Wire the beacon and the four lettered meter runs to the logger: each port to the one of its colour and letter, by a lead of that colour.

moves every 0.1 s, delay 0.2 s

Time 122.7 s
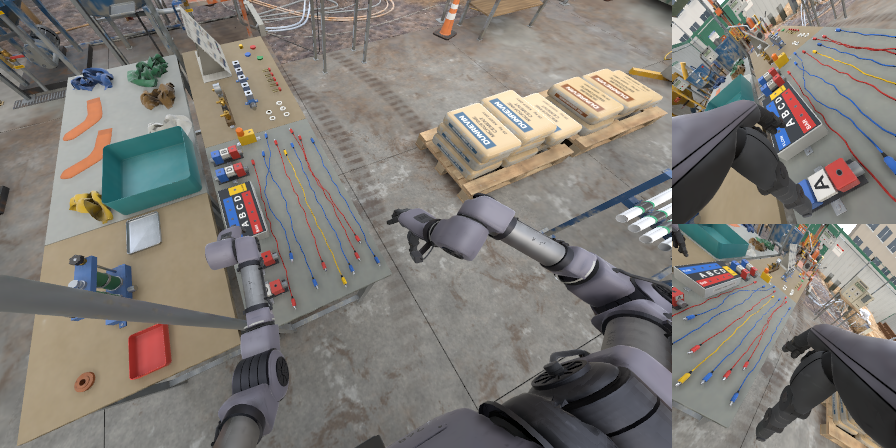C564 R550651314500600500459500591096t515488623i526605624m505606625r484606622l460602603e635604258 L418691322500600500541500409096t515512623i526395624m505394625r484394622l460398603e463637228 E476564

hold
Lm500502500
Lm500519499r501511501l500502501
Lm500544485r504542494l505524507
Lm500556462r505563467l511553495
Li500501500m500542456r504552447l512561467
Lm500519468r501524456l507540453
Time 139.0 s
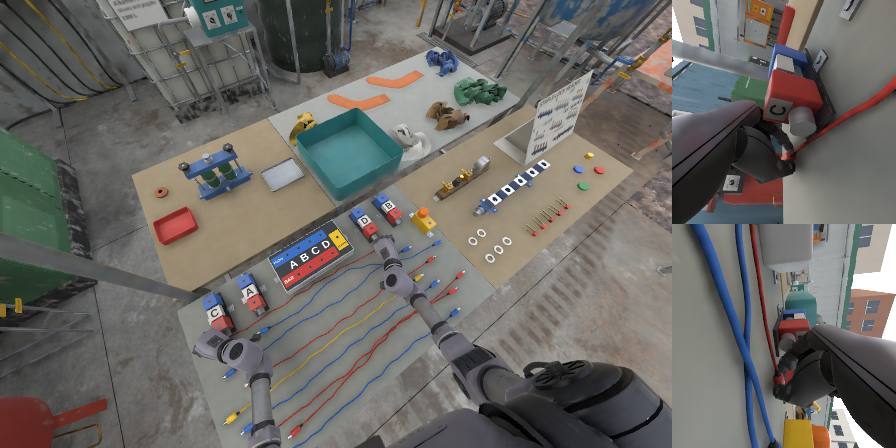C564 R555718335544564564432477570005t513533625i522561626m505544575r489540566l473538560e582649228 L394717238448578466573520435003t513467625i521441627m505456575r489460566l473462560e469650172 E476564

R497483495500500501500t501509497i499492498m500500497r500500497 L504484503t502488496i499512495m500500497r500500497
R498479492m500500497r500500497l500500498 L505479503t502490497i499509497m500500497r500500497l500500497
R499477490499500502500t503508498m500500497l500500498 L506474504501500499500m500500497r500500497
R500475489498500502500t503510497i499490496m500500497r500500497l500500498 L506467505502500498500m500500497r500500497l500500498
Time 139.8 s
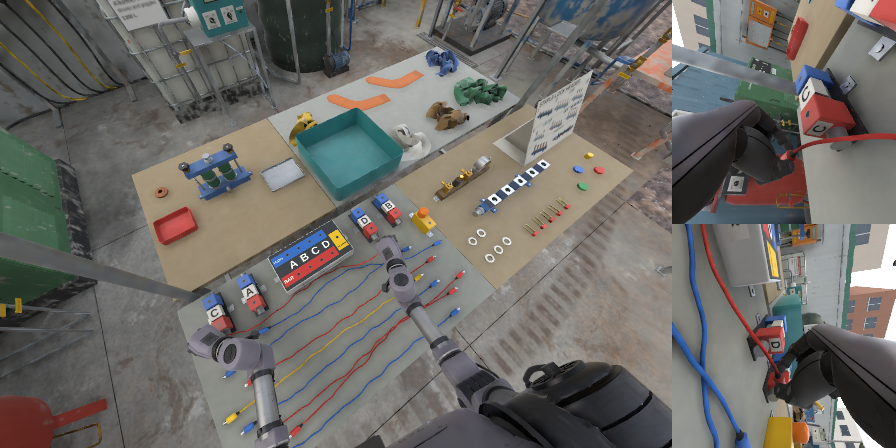C564 R553702329541568561433476571002t512534624i521559625m505544567r489540559l473538554e581648212 L398698241449580469573520434002t512466624i521442626m505456567r489460559l473462554e478649170 E476564

R504475484496501504500t505520493i499483493l500501498 L496455505507503493500t504485496i499515494m500500497l500499498
R504472482495501506500t505519493m500501498r500501499 L492456505509503491500t504484495i499517493m500499498r500499499
R504470480494501507500l500501499 L491461504510503490500t504482494i499519492l500499499
R500465476491500509500 L489466504512503489500t504480492i498520490m500499499r500498499l500499499
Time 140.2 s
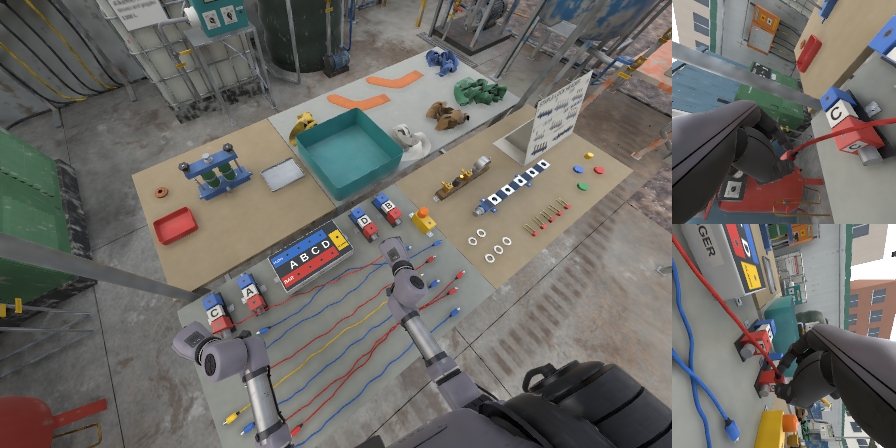C564 R554692322537573557435476572001t511535623i521558625m505544564r488541557l473539552e578646202 L398681244456587478572520433002t513466624i521442626m505456564r488459557l473461552e479649169 E476564

R496461473488500512500r500502499l500501499 L490471504512503487500
R488461472484500516500 L490479504512503486500t505483494i499517492
R480466477482500517500 L492486505513503486500t505489497i499510496
R469474484480499519500 L494493505513502484500t505492498i499509497
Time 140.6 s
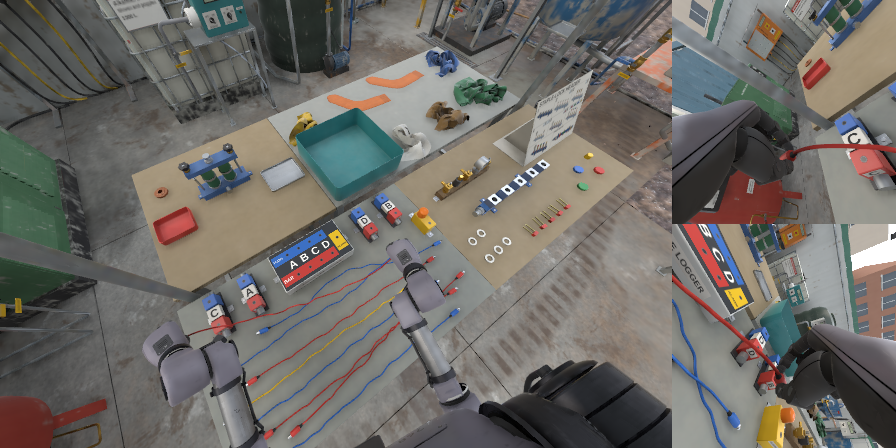C564 R554677311524585546439477576001t511536623i521558625m505545563r488543556l472540551e577643194 L394668246471595495572519433001t511465624i521443625m505455563r488457556l472460551e464649165 E476564

R459482491478498520500 L496499505513502483500t505490498
R452491501478498519500 L500507507513501482500t504488496i499513495
R448499508478498518500t507518494 L504514507513499481500t504486495i499515494
R447508513478498517500 L508521507512498480500t504484495i499517493
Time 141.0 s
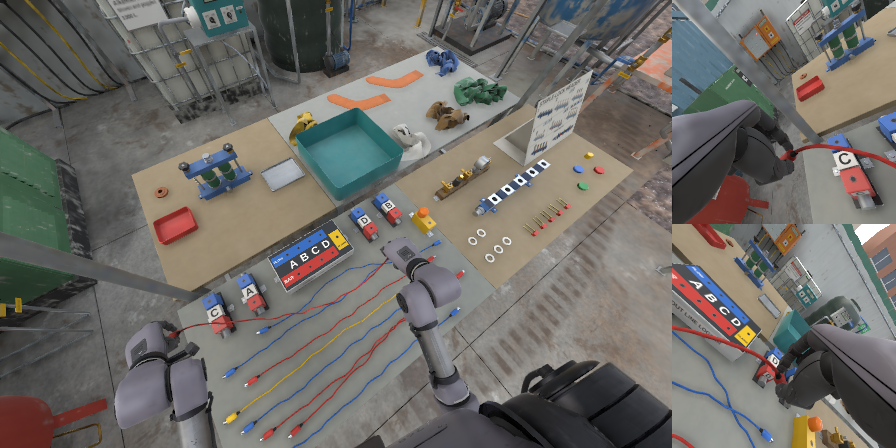C564 R539668304499598520443483580001t510536623i521558625m505545563r488543556l472540551e568647203 L393666249492599514574515434002t513466624i521442626m505455563r488457556l472460551e444644152 E476564

R447513516479498516500 L511526506511498480500t504482494i498519492
R445518519480499516500 L512530506510497479500t504480493i498520491
R446522520480499515500 L511531504509497479500
R449526520480499514500 L508531502509497480500
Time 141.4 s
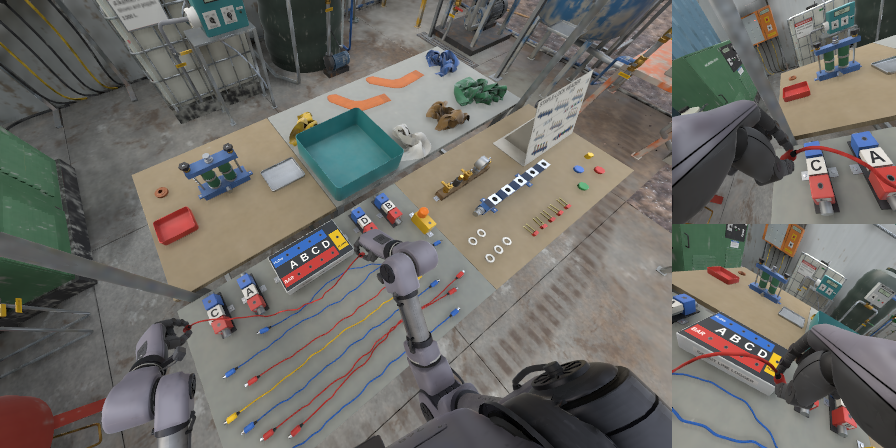C564 R516672308476597490443495582001t511535623i521558625m505545563r488543556l472540551e557650221 L398674252519594530578504437002t512466624i521443625m505455563r488457556l472460551e438640146 E476564

R455530519480500513500 L505530500509498482500t506480493
R465534515480501512500 L500528499509498484500
R476536509483501510500 L496525498507499488500
R488532504489501507500 L496520498504500493500
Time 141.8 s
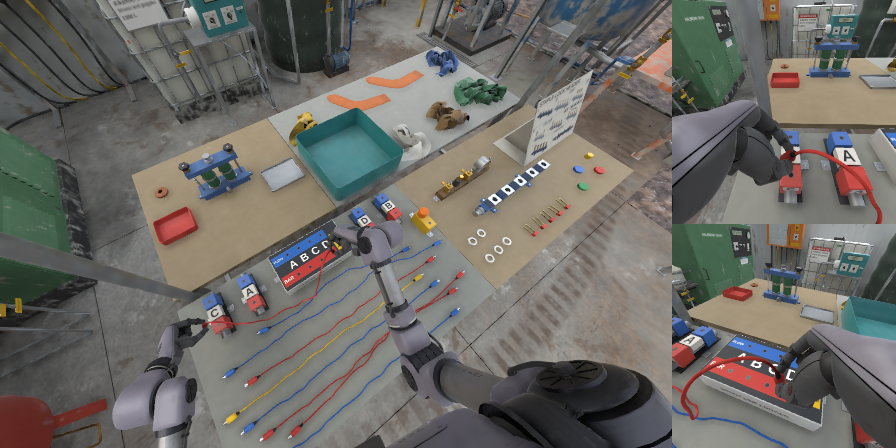C564 R495682314459583463441507581001t511536623i521558625m505545563r488543556l472540551e552649237 L402686254542581542579490440001t511465624i521443625m505455563r488457556l472460551e436638144 E476564

R496526502494501503500 L497515499502500497500
R501516501 L498509500
R501507501500501500500t507516495i499485494 Lt507487496i499514494
Rt507510497i499491497m500500499 L500501500500500500500t506492498i499509497
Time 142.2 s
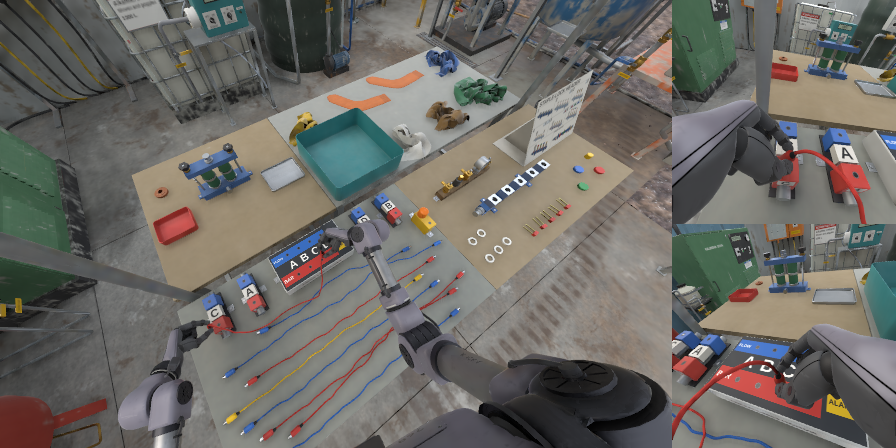C564 R490693315453573451441514579001t511536623i521558625m505545563r488543556l472540551e553648243 L400694253549574547579486440001t511465624i521443625m505455563r488457556l472460551e435638145 E476564

Rt506508498i499493498 L500500500t506492498
hold
Li499510496
Rt502509497
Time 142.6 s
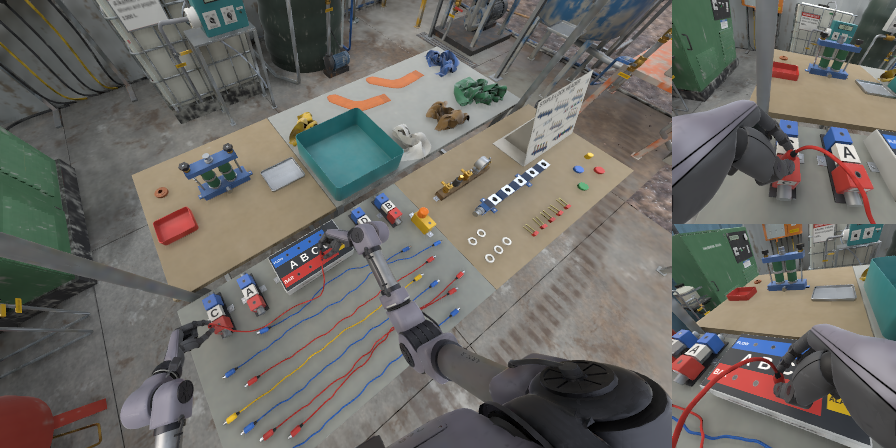C564 R490694315452573452441514580003t514534624i522560625m505545562r488543556l472540551e553648243 L400694253549574547579486440003t514467624i521442626m505455563r488457556l472460551e435638145 E476564

hold
hold
Lt502490497
hold
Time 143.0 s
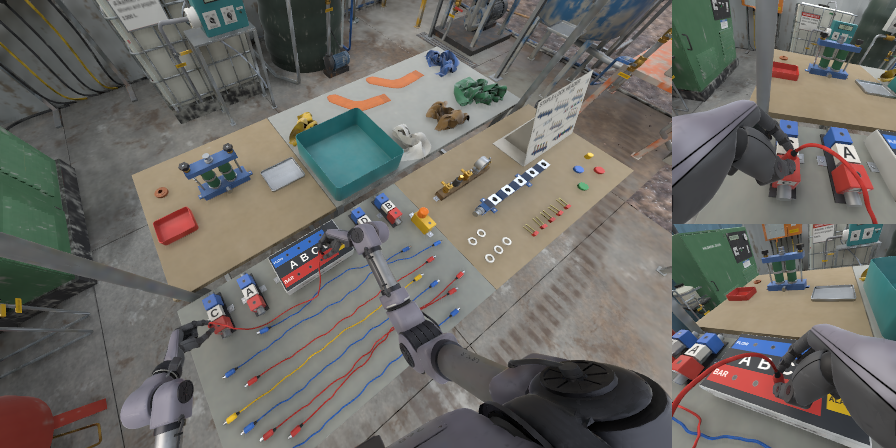C564 R490694315452573452441514580003t513534624i522560625m505545562r488543556l472540551e553648243 L400694253549574547579486440003t514467624i521442626m505455563r488457556l472460551e435638145 E476564

hold
hold
hold
R499501498503500502500 L500502501502500495500
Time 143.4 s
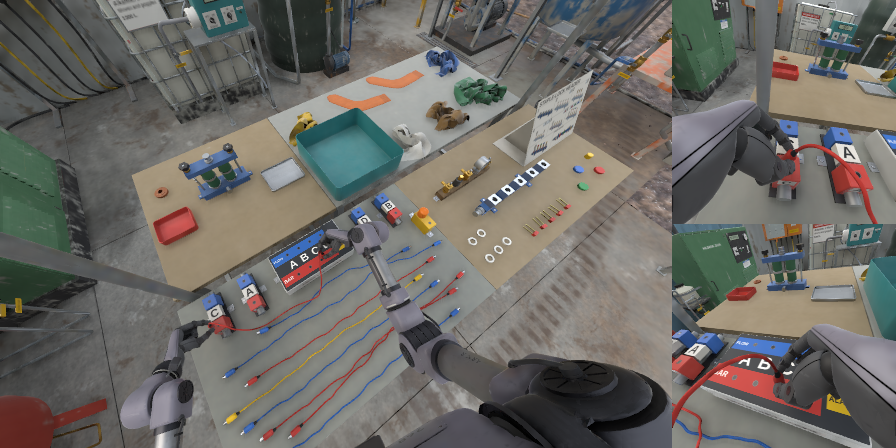C564 R490694315452573452441514580003t513534624i522560625m505545562r488543556l472540551e553648243 L400694253549574547579486440003t513467624i521442626m505455563r488457556l472460551e435638145 E476564

R499502497505500504500 L501504502504500491500
R498503495506500505500 L501505502505500490500
R498502496506500504500 L501505502504500490500
R499501498504500503500 L501503502503500493500
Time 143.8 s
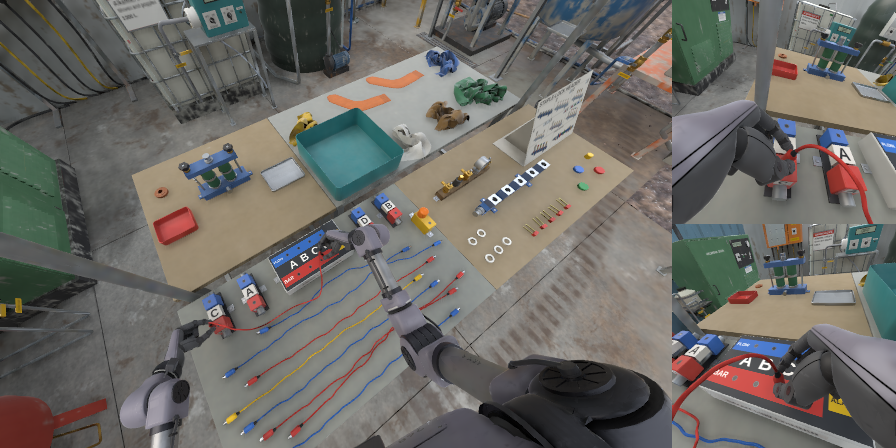C564 R490695315449574456441507580003t513534624i522560625m505545562r488543556l472540551e554649240 L401695254555567550577482439003t513467624i521442626m505455563r488457556l472460551e432637146 E476564

R499501499502500502500t501508498 L500501501t501491498
L500501501500500499500
R500500500
L500500500
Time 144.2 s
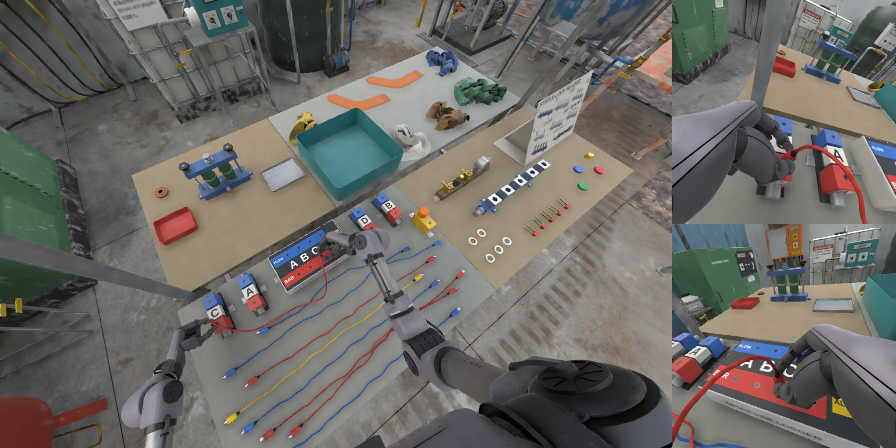C564 R489695314447574459441502580003t512534624i522559625m505545562r488543556l472540551e555649239 L401696255560562552576478439003t512467624i521443625m505455563r488457556l472460551e430637147 E476564

hold
hold
Lt503490497i499509497
hold
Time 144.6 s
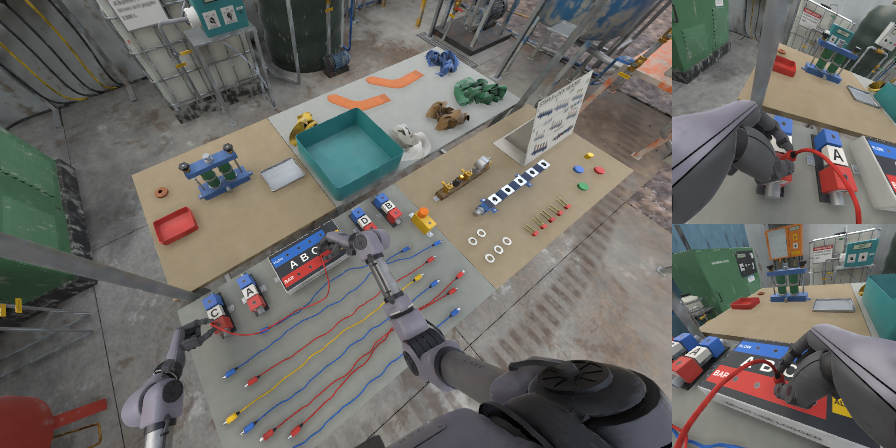C564 R489695314447574459441502580003t512534624i522559625m505545562r488543556l472540551e555649239 L401696255560562551576478439003t512467624i521443625m505455563r488457556l472460551e430637147 E476564

R500501500500500499500 L499500500498500498500
R499502500498500497500 L499501501493500494500
R498503501 L498502502491500493500
R498503501499500498500 L499503502494500496500
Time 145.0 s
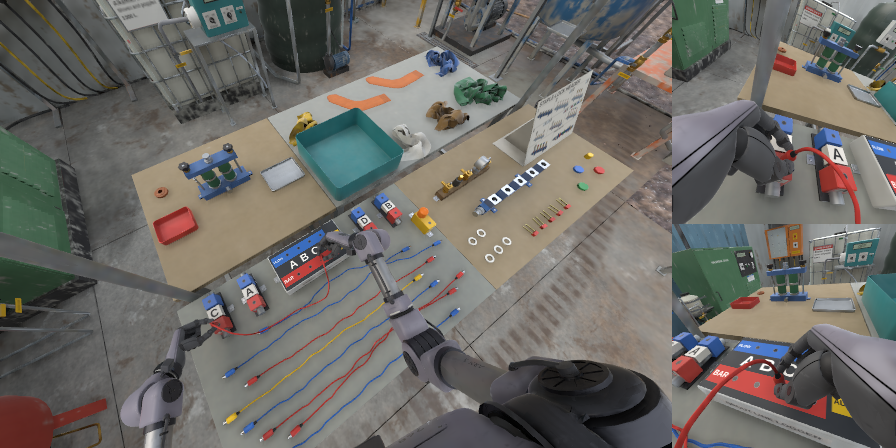C564 R489696314448575458441504580003t512534624i522559625m505545562r488543556l472540551e554649239 L401696255562561549575473440002t512466624i521442626m505455563r488457556l472460551e429637148 E476564

R500505500 L500504500
R501505499 L501505498
R500505499 L499505499
R501505499 L499505499
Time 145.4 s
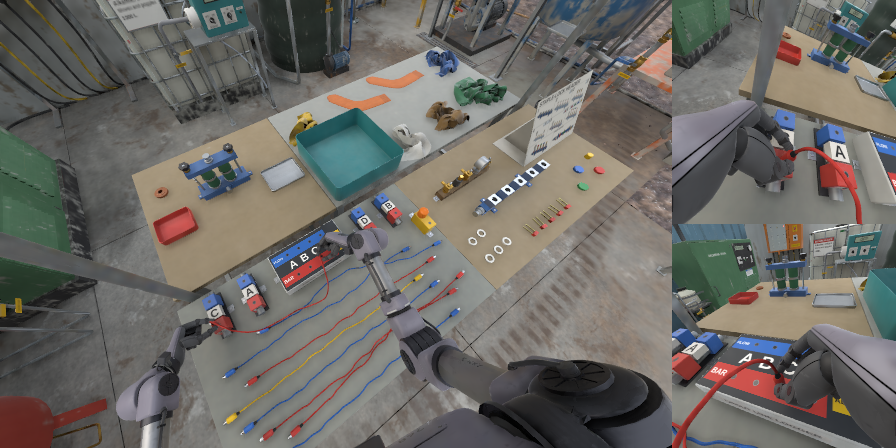C564 R489697314449575458441505580003t512534624i522559625m505545562r488543556l472540551e553649240 L401698255564562546574467441002t512466624i521442626m505455563r488457556l472460551e429637150 E476564

R501506499t503510497i499492497 L500506499
R502506498t503512496i499490496m500500501 L501506498t503488497i499511496
R501506498t503514495i499488495 L502506498t502486496i499513495
R501504498t503515495i499485494 Lt502484495i499515494
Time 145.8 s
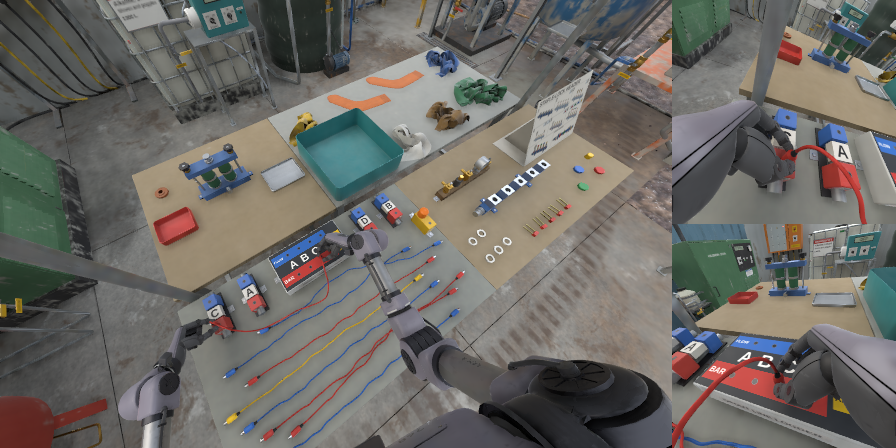C564 R489699314449575458441505580002t513535624i522559625m505545562r488543556l472540551e554649240 L401699255564561546574467441003t513467624i521443625m505455563r488457556l472460551e429638150 E476564

Rt503517494i499483493 Lt503482494i499517493
Rt503519493i499482492 L501503498499500500500t503480493i498518492
Lt504479492i499519491
Rt504526489i498475488 L501502498498500502500t505471488i498526486
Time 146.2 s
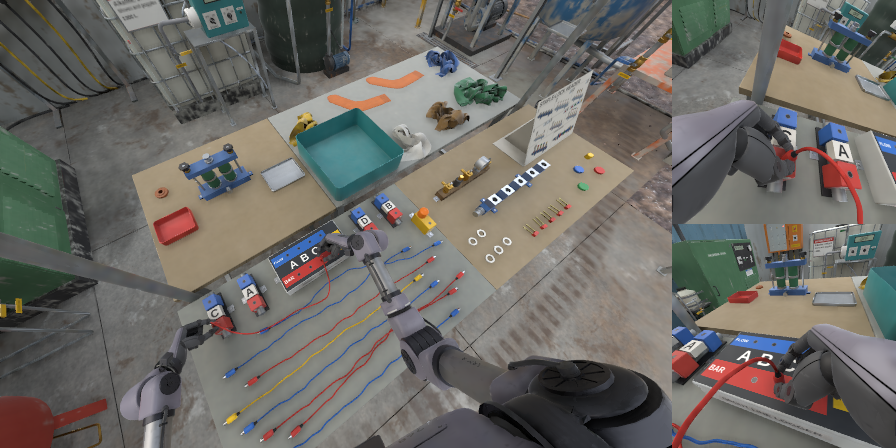C564 R489699314449575458441505580002t513535623i521559625m505545563r488543556l472540551e554649240 L401700255564561546574467441002t513467624i521444625m505455563r488457556l472460551e430638150 E476564

R500503497502500499500t506530486i498472485 L502502498496501508500t506468485i498529483
R500506496503500498500i498472485 L503504497495501510500t506467485i497530483
R501510494t507530486 L504508496496500507500t507467485
R502513494i498472485 L504512495t508467485
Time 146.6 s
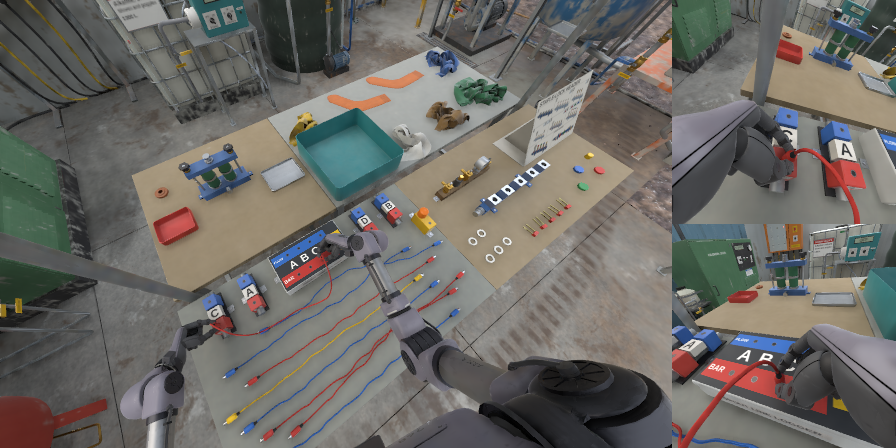C564 R489700314450577460441504581000t511536623i521558624m505545563r488543556l472540551e553649238 L401700255559568543576471442001t510466624i521445625m505455563r488457556l472460551e432639151 E476564

R503515493 L505515494i498528484
R503515493 L505516493
R504515493 L506516493
R503512494 L505510495
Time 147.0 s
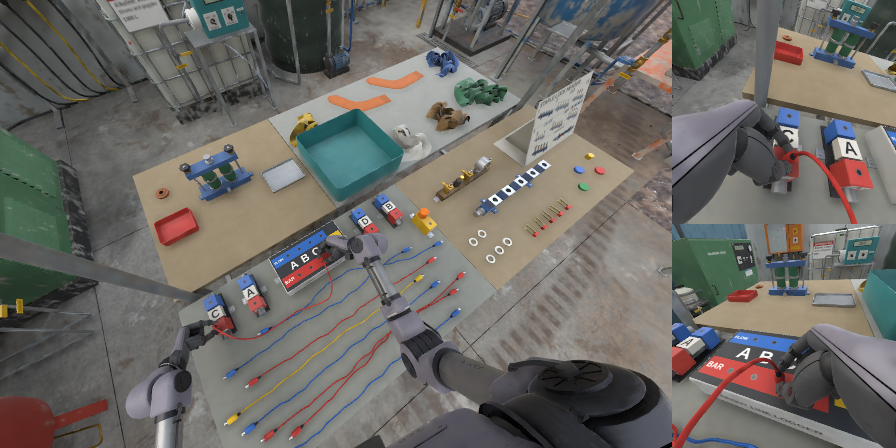C564 R489701313450577460441503581000t512537623i521558625m505545563r488543556l472540551e554649237 L401702254557570543577473442000t508462622i521447624m505455563r488457556l472460551e435640151 E476564

R501504497 L505500500t509483492i498523487
R500500499 L504495499t506496498i499516491m500500501
R500500500 Lt505501501i499511495m500500502r500501501l500500501
L504498500t504505503i499507497m500501503r500501502l500501502
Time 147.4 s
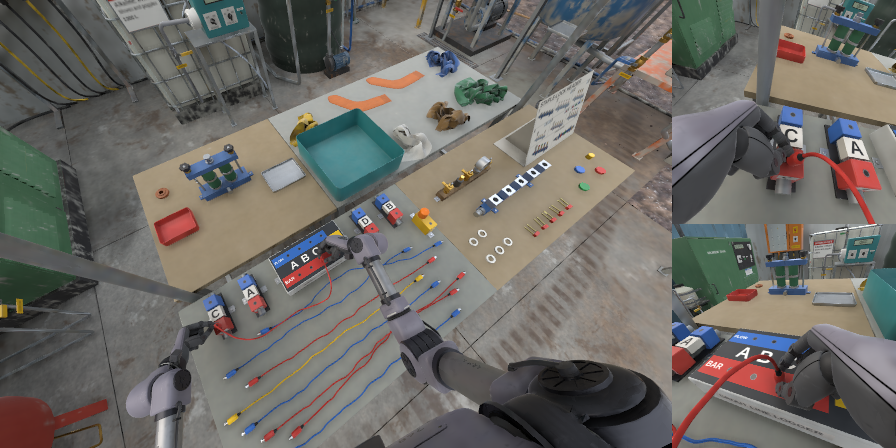C564 R489701314450577460441504581000t511537623i521558625m505545563r488543556l472540551e553649238 L400702254557570542577472443000t511448617i521450623m505455563r488457556l472460551e434640152 E476564

Lt504509504i500501500m500501503r500501503l500501503
R501501500500500500500 Lt503512505i500494502m500501510r500502510l501502508
L503500500t504516505i501491502m500500506r500501506l500501505
L501500500t503520505i501489501m500500506r500501506l500501505
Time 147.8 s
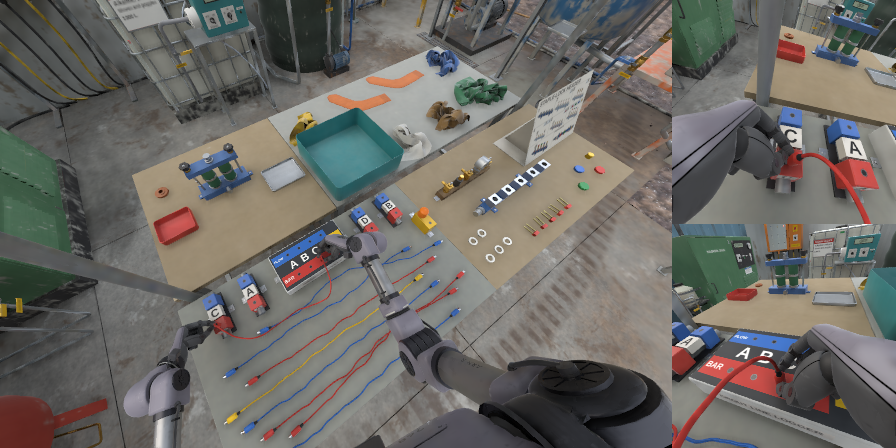C564 R489701314451577460441505581000t510537623i521558625m505545563r488543556l472540551e553649239 L400701254557570542577472443000t512451619i521448624m505456568r488459560l473461554e434640152 E476564

L502499500502500504500t504524506i501491501m500500503
Rt509529486 L508496500505500512500t503526505
L513495499508500517500t503527505
L515496500508500518500t503529505
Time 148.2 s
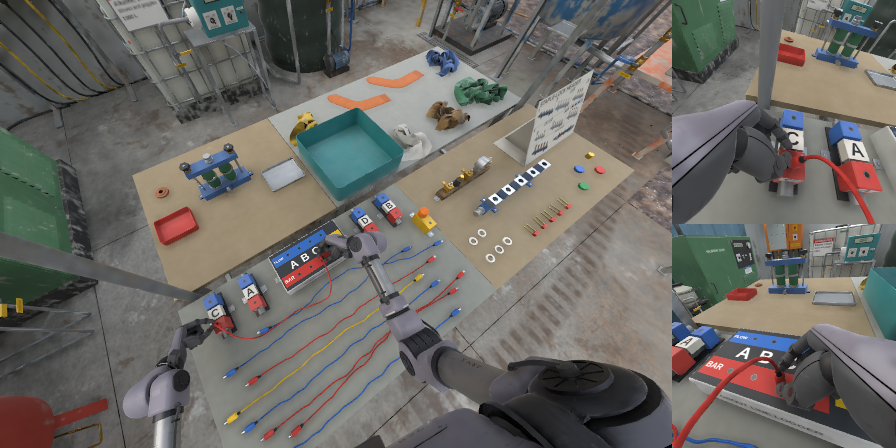C564 R489701314451577460441505581000t510537623i521558625m505545563r488543556l472540551e553649239 L400700254549575545580483442000t514457620i522436626m505457574r489460566l473462559e436640150 E476564

L513498502506500513500
R500501500 L505498501503500507500t499498500
Lt498489500
Lt498488499
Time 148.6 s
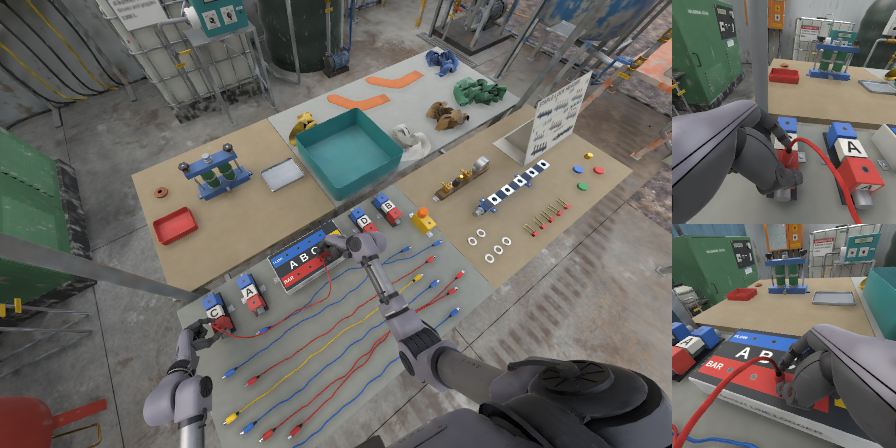C564 R489701314451577460441505581000t511537622i521559625m505545563r488543556l472540551e552649239 L403699254537578550581499441022t517483625i522436626m505456574r489460566l473462559e446642147 E476564

hold
Li500504500
Lt500495500i499505500
L499500499501500499500t500496500i499506500
